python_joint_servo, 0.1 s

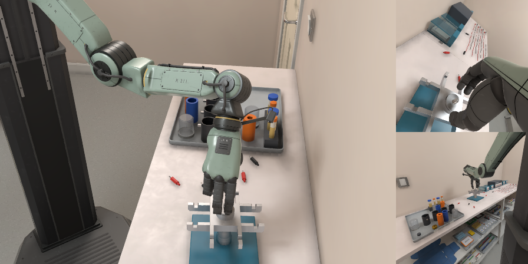R joints -29 40 60 -37 -90 70, 731 226 158, -1 -3 -100, 70 -71 2, 50, tips 19 22 149, 31 91 150, 8 90 149, -13 48 80. Torso joints 817. Base. Camera 1317 -233 883, -68 44 -58, 54 84 0
arm.servo_j([-0.506, 0.695, 1.053, -0.640, -1.567, 1.228])
arm.gripper.move(0.050)
arm.move_thumb(0.019, 0.022, 0.149)
arm.move_index(0.031, 0.091, 0.150)
arm.move_middle(0.008, 0.090, 0.149)
arm.move_ring(-0.013, 0.048, 0.080)
torso.move(0.817)
base.move(0.000, 0.000, 0.000)

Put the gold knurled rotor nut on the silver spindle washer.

arm.servo_j([-0.530, 0.635, 1.238, -0.631, -1.633, 1.092])
arm.gripper.move(0.049)
arm.move_thumb(0.020, 0.021, 0.149)
arm.move_index(0.031, 0.091, 0.149)
arm.move_middle(0.008, 0.091, 0.149)
arm.move_ring(-0.013, 0.048, 0.079)
base.move(0.000, 0.000, 0.001)
